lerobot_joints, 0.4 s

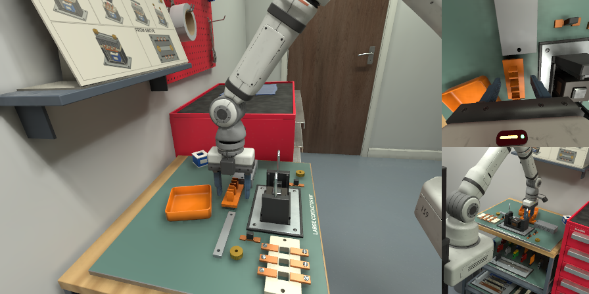R joints 4 39 105 0 36 -97, 587 -42 837, 0 0 -100, -100 -5 0, 64. Torso joints 483. Base. Camera 429 458 1199, 31 -86 -40, -95 -31 -7
{"j1.pos": 4.5, "j2.pos": 39.2, "j3.pos": 105.3, "j4.pos": -0.3, "j5.pos": 35.6, "j6.pos": -97.1, "grip.pos": 59, "t1.pos": 483.2, "forward.pos": 0.0, "left.pos": 0.0, "turn_left.pos": 0.0}

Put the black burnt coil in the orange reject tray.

{"j1.pos": 4.4, "j2.pos": 29.6, "j3.pos": 111.2, "j4.pos": -0.3, "j5.pos": 39.2, "j6.pos": -97.0, "grip.pos": 60, "t1.pos": 483.2, "forward.pos": 0.0, "left.pos": 0.0, "turn_left.pos": 0.0}
